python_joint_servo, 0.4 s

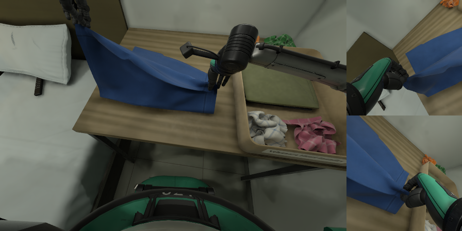R joints 78 48 -78 123 46 -91 82, 469 -113 885, -9 1 -100, 98 -18 -9, 2, tips 15 42 122, 17 60 125, 4 59 125, -12 54 122, -28 56 109. L joints 66 46 -24 98 58 -104 14, 553 285 1044, -14 3 -99, -97 21 15, 0, tips 16 -53 119, 21 -57 126, 4 -50 123, -12 -48 122, -28 -50 109. Torso joints 221. Base. Head 2 52. Camera 139 3 1253, 49 3 -87, 4 -100 -1
right.servo_j([1.367, 0.830, -1.353, 2.150, 0.795, -1.596, 1.437])
right.gripper.move(0.002)
right.move_thumb(0.015, 0.042, 0.122)
right.move_index(0.017, 0.060, 0.125)
right.move_middle(0.004, 0.059, 0.125)
right.move_ring(-0.012, 0.054, 0.122)
right.move_little(-0.028, 0.056, 0.109)
left.servo_j([1.161, 0.795, -0.427, 1.707, 1.021, -1.808, 0.247])
left.gripper.move(0.000)
left.move_thumb(0.016, -0.053, 0.119)
left.move_index(0.021, -0.057, 0.126)
left.move_middle(0.004, -0.050, 0.123)
left.move_ring(-0.012, -0.048, 0.122)
left.move_little(-0.028, -0.050, 0.109)
torso.move(0.221)
base.move(0.000, 0.000, 0.000)
head.move(0.041, 0.904)

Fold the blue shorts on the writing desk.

right.servo_j([1.368, 0.830, -1.352, 2.157, 0.794, -1.601, 1.441])
right.gripper.move(0.000)
right.move_thumb(0.020, 0.071, 0.106)
right.move_index(0.020, 0.040, 0.117)
right.move_middle(0.005, 0.050, 0.121)
right.move_little(-0.027, 0.057, 0.109)
left.servo_j([1.158, 0.800, -0.423, 1.715, 1.024, -1.810, 0.249])
left.move_thumb(0.020, -0.073, 0.106)
left.move_index(0.020, -0.034, 0.116)
left.move_middle(0.005, -0.044, 0.120)
left.move_ring(-0.012, -0.049, 0.122)
base.move(0.047, -0.009, 0.000)
